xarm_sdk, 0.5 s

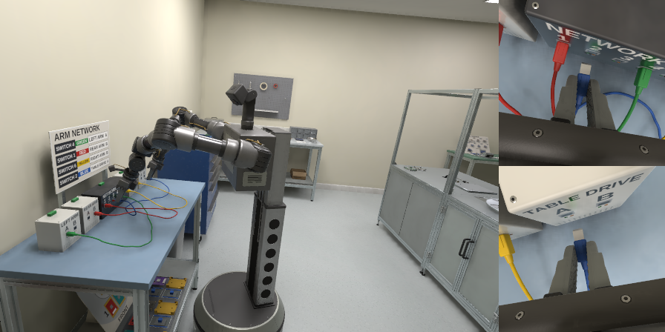R 537 -348 920, 37 -15 -92, -37 -93 0, 13. L 654 6 935, 41 -11 -90, -24 -97 0, 13. Base. Camera 441 1295 1476, -30 -92 -27, -95 29 9
right.set_servo_cartesian([536.9, -347.8, 919.7, 179.9, -23.6, -22.0])
right.set_gripper_position(103)
left.set_servo_cartesian([654.0, 6.3, 934.6, 179.8, -25.3, -14.0])
left.set_gripper_position(103)
base.move(0.0, 0.0, 0.0)

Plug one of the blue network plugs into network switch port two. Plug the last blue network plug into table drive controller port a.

right.set_servo_cartesian([539.9, -343.3, 919.0, 179.9, -23.5, -18.2])
right.set_gripper_position(2)
left.set_servo_cartesian([653.1, 2.9, 920.2, 180.0, -25.3, -17.9])
left.set_gripper_position(2)
